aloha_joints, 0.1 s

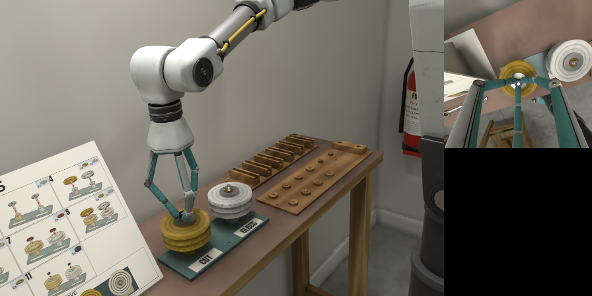R joints 89 -7 -108 95 87 -72 -123, 425 225 97, 0 0 -100, -70 -71 0, 13, tips 0 -12 199, 12 7 200, -12 7 199. Torso joints 483. Base. Camera -159 565 515, 72 -57 -39, -65 -75 -10
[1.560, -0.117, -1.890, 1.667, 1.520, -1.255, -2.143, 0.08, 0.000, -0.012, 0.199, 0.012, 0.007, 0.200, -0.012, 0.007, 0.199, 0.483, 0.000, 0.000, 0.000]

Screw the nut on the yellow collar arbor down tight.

[1.549, -0.114, -1.883, 1.665, 1.511, -1.265, -1.559, 0.00, 0.000, -0.004, 0.196, -0.004, -0.002, 0.194, 0.002, -0.001, 0.194, 0.484, 0.000, 0.000, 0.000]
